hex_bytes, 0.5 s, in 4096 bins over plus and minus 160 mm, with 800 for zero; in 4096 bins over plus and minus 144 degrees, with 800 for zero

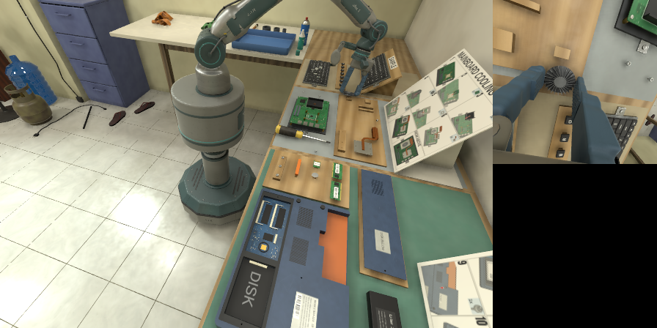R 461 513 986, -21 97 -13, -93 -15 35, 50. Base. Camera 1360, 1 72 70, 100 -2 0

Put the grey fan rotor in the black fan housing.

81581C7708008008007FD800800800
